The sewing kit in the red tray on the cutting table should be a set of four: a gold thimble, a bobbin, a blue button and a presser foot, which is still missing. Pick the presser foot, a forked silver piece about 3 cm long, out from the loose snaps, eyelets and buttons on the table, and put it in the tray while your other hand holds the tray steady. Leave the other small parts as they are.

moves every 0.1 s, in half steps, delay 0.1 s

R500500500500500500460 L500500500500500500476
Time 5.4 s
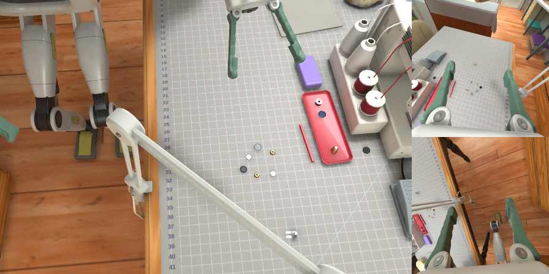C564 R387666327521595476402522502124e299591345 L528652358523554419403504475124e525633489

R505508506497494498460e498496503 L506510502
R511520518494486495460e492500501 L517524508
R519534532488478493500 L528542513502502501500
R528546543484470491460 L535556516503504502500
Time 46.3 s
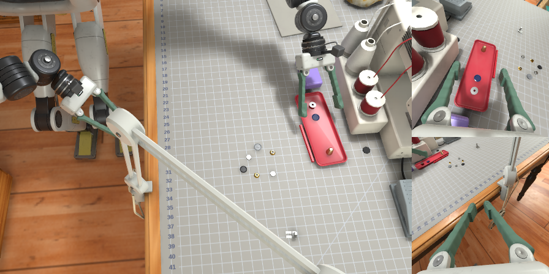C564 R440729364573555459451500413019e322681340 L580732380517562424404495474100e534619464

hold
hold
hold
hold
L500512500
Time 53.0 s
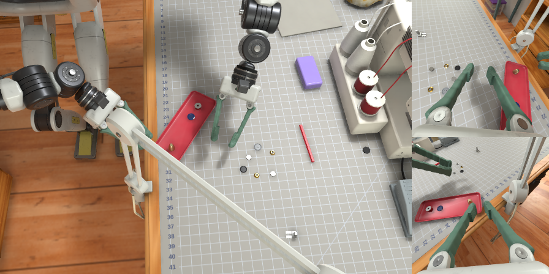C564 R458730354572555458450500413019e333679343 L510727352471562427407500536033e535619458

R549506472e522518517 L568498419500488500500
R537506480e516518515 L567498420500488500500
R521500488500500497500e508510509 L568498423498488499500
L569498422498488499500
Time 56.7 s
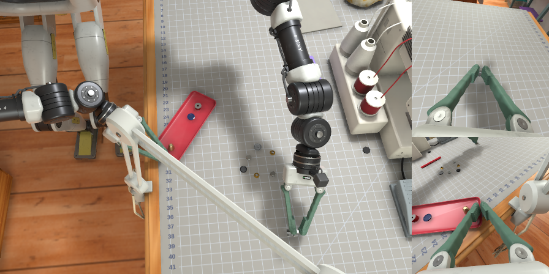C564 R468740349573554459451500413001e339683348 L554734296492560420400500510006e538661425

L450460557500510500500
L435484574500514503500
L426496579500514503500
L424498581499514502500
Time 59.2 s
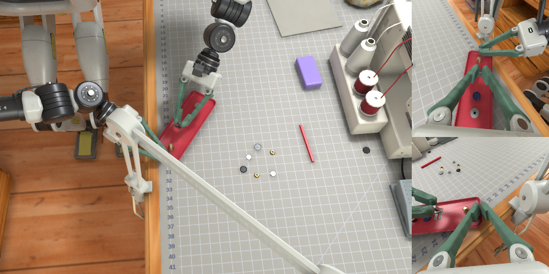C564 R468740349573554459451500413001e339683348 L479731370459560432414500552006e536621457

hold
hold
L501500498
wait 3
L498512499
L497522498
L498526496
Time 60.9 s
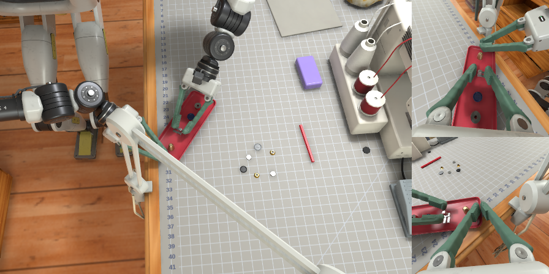C564 R468740349573554459451500413001e339683348 L478739369458560432415500552023e538628453

hold
hold
R500500500 L500480500500500500524
R500500500500500500510 L502458504500500500540
R500498500 L511450518501500498540
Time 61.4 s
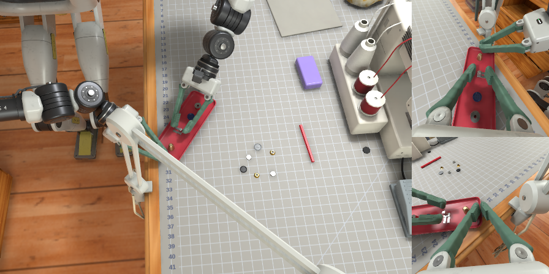C564 R468740349573554459451500413001e339683348 L479734370459560432414500552023e537624455

L521456536501500498540
R500496500 L528484549504498498540
R500490500 L530516550504498498540e491482516
R497476500 L520534533501500498540
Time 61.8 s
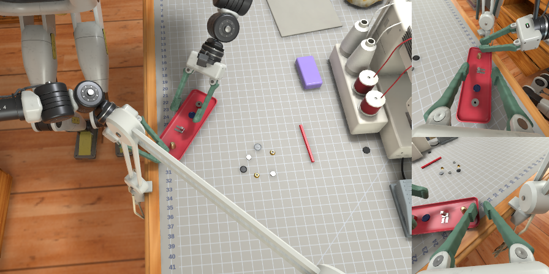C564 R468739349573554459451500413016e338683348 L484730379461563433414500551072e533614460

R492466504 L509540514500500500528
R471466518 L502538504
R447470530500500500540 L500532500
R430476540500502500540 L500524500
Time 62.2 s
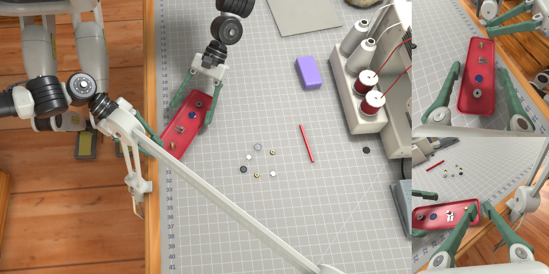C564 R461732353573554459451500413016e333683345 L485738381460563433414500551100e536620458

R421482546500502500540 L500516500501500498485
R425486544500500500540 L499510502
R434488538500500500534 L500504500500500500500
R450492530
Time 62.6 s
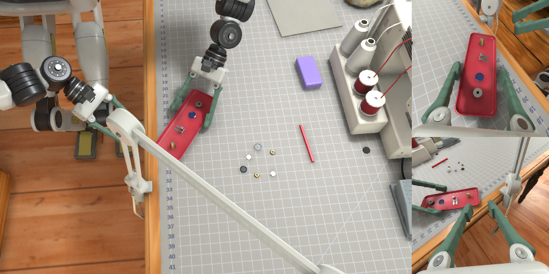C564 R445728361573554459451500413053e323686343 L485741381460563433414500551089e537622457

R463496522 L500500500
R480498513
L500500500500500500495
hold
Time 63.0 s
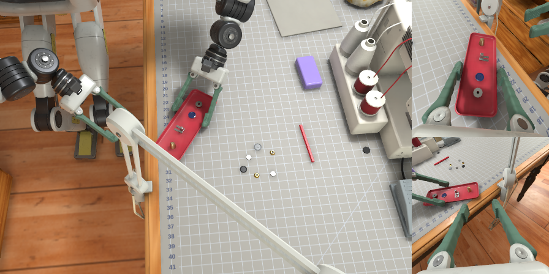C564 R440728364573554458451500413060e320687343 L485741381460563433414500551088e537623457

hold
L500486500
L503476500
L516478499500496500500
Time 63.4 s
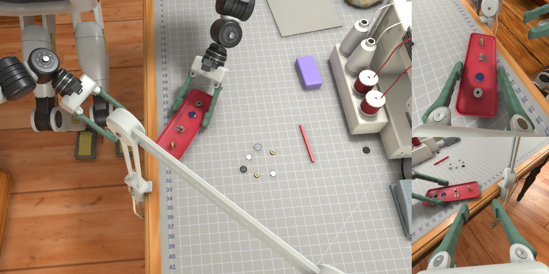C564 R441728364573554458451500413060e320687343 L485738381461563433414500551088e536620458

L532488497500492500500
L554496495500488500500
L568498493500484500500
L583498492500478500500
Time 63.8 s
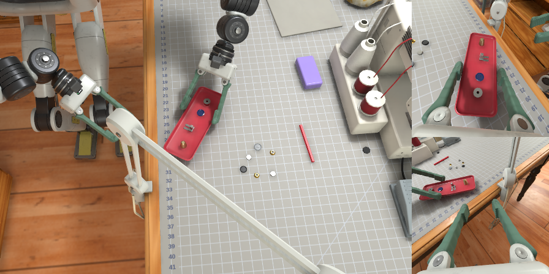C564 R441728364573554458451500413060e320687343 L494737380465563431411500545088e535617459

L596498492498476499500e495494516
L603500492498474499500e495498516
L603500492500474500500e497500510
L604500491500472500500e498500509
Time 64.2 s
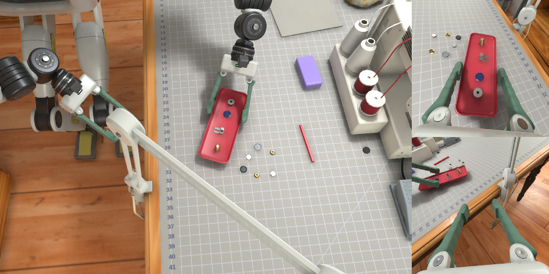C564 R441728365573554459451500413060e320687343 L515737379478563425404500528088e534616461

L607498490498472499500
L608500493500474500500
L605500494500474500500
L605500494500474497500
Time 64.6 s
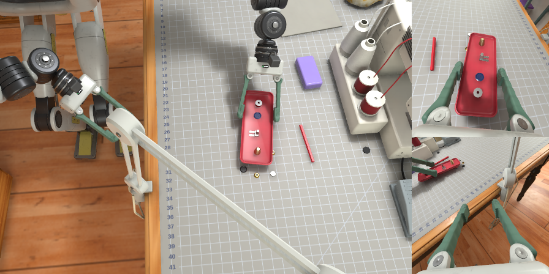C564 R441728364573554458451500413060e320687343 L541736377494563422400499507088e534617462

L605500494500474497500
L605500496500476500500e503514502
L604500501500478500500e502516507
R500500500 L600498507501484498500
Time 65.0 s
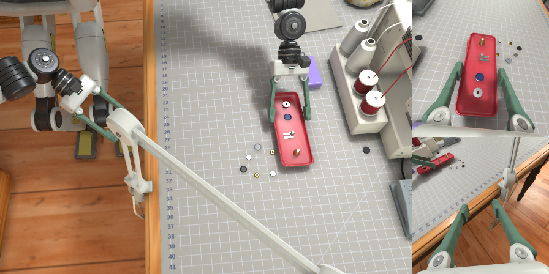C564 R441728364573554458451500413060e320687343 L561736376506563422400499491088e534619462

L592500511501490498500
L576502512
L560504513
L542506511
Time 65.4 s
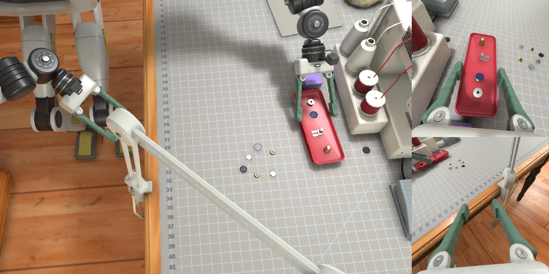C564 R441728364573554458451500413060e320687343 L581737379511563423401499485088e536624461

L525510506
L512518504
L502522501500498500511
L500514500
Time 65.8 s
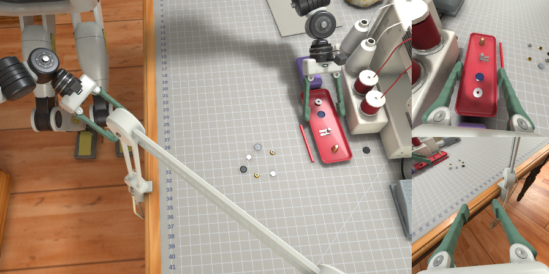C564 R441728364573554458451500413060e320687343 L584740380512563423401500485088e537627459

L500506500
hold
hold
hold
L500484500
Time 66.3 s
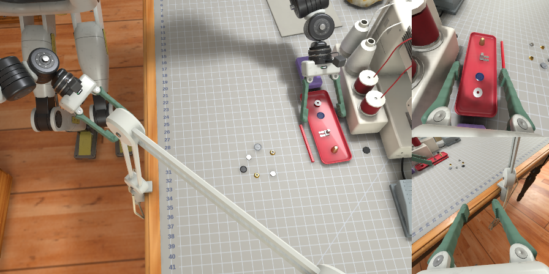C564 R441728364573554458451500413060e320687343 L584741380512563423401500484099e537628459

L499466502
L490452500500494500500
L478444499500488500500
L461444496500476500500e472436537
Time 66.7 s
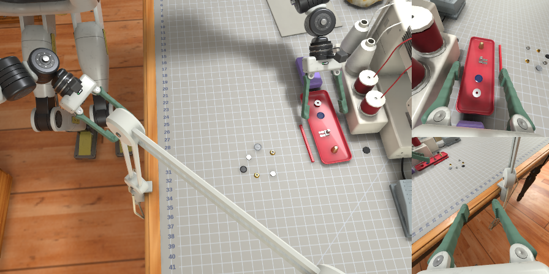C564 R441728364573554458451500413060e320687343 L583733380515563424402500481099e534619463

L445448496500466500500
L442452497500466500500
L448460499500470500500
L460470497500476500500
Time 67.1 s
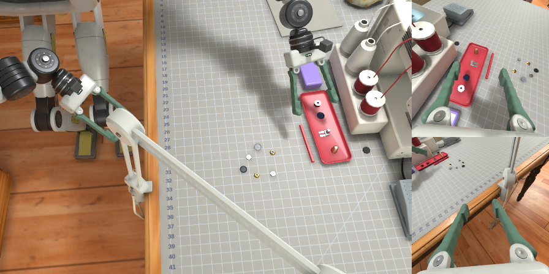C564 R440728364573554458451500413060e320687343 L572722379532563429409500459099e528607469

L471480498500482500500
L486490499500490500500
hold
hold
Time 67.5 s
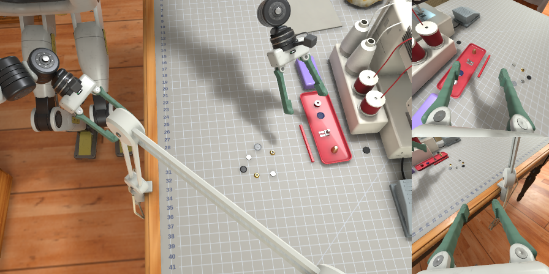C564 R441728364573554458451500413060e320687343 L566718379540563433414501449099e527604470

hold
L500500500
hold
hold
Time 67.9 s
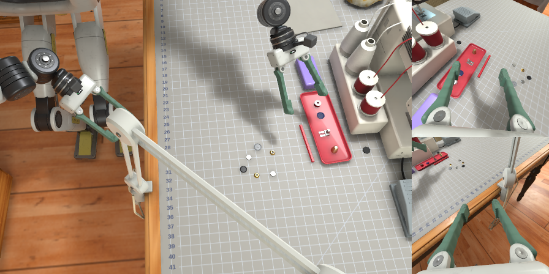C564 R441728364573554458451500413060e320687343 L566718379540563433414500449099e527604470

hold
hold
hold
hold
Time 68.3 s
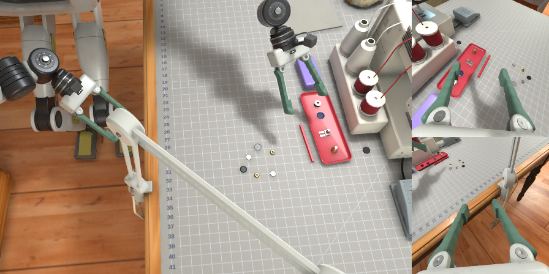C564 R441728364573554458451500413060e320687343 L566718379540563433414500449099e527604470

hold
hold
hold
hold
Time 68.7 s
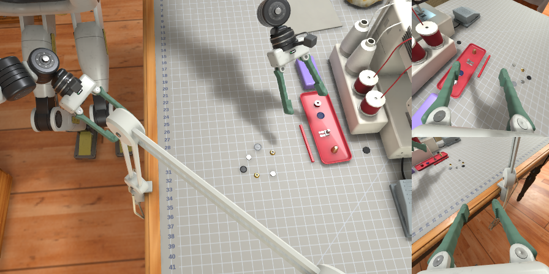C564 R441728364573554458451500413060e320687343 L566718379540563433414500449099e527604470

done
